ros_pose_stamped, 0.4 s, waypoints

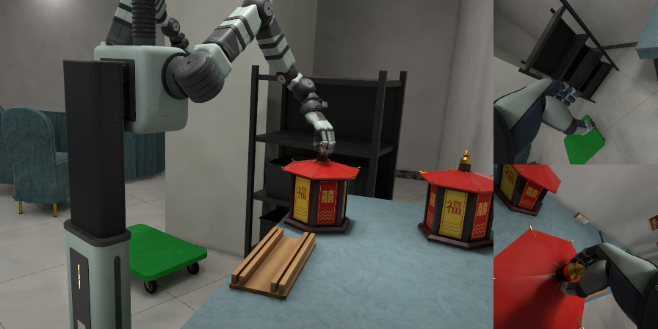R 457 -344 239, 1 0 -100, -31 -95 -1, 38, tips 13 14 104, 18 65 106, 3 65 105, -10 66 102. L 452 267 429, 0 -1 -100, -100 0 0, 51, tips 13 -7 104, 18 -71 105, 3 -71 105, -11 -71 102. Base. Camera -672 -1080 487, 71 66 -22, 69 -73 4
right_pose: {position: {x: 0.4569, y: -0.3440, z: 0.2388}, orientation: {x: -0.987, y: 0.159, z: -0.006, w: 0.002}}
right_gripper: {position: 0.0385}
right_thumb: {thumb_x: 0.0129, thumb_y: 0.0138, thumb_z: 0.1043}
right_index: {index_x: 0.0182, index_y: 0.0650, index_z: 0.1057}
right_middle: {middle_x: 0.0031, middle_y: 0.0647, middle_z: 0.1051}
right_ring: {ring_x: -0.0105, ring_y: 0.0655, ring_z: 0.1024}
left_pose: {position: {x: 0.4516, y: 0.2674, z: 0.4293}, orientation: {x: 0.709, y: -0.705, z: 0.001, w: 0.003}}
left_gripper: {position: 0.0514}
left_thumb: {thumb_x: 0.0131, thumb_y: -0.0071, thumb_z: 0.1044}
left_index: {index_x: 0.0182, index_y: -0.0713, index_z: 0.1054}
left_middle: {middle_x: 0.0028, middle_y: -0.0709, middle_z: 0.1052}
left_ring: {ring_x: -0.0105, ring_y: -0.0712, ring_z: 0.1022}
base: {forward: 0.0000, left: 0.0000, turn_left: 0.000}

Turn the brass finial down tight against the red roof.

right_pose: {position: {x: 0.4574, y: -0.3442, z: 0.2386}, orientation: {x: -0.961, y: -0.277, z: -0.007, w: 0.006}}
right_gripper: {position: 0.0389}
right_thumb: {thumb_x: 0.0130, thumb_y: 0.0139, thumb_z: 0.1043}
right_index: {index_x: 0.0181, index_y: 0.0652, index_z: 0.1058}
right_middle: {middle_x: 0.0030, middle_y: 0.0646, middle_z: 0.1051}
right_ring: {ring_x: -0.0104, ring_y: 0.0657, ring_z: 0.1024}
left_pose: {position: {x: 0.4517, y: 0.2677, z: 0.4292}, orientation: {x: 0.709, y: -0.705, z: 0.002, w: 0.003}}
left_gripper: {position: 0.0518}
left_thumb: {thumb_x: 0.0131, thumb_y: -0.0069, thumb_z: 0.1044}
left_index: {index_x: 0.0182, index_y: -0.0715, index_z: 0.1054}
left_middle: {middle_x: 0.0028, middle_y: -0.0710, middle_z: 0.1052}
left_ring: {ring_x: -0.0105, ring_y: -0.0710, ring_z: 0.1022}
base: {forward: -0.0001, left: 0.0007, turn_left: 0.000}
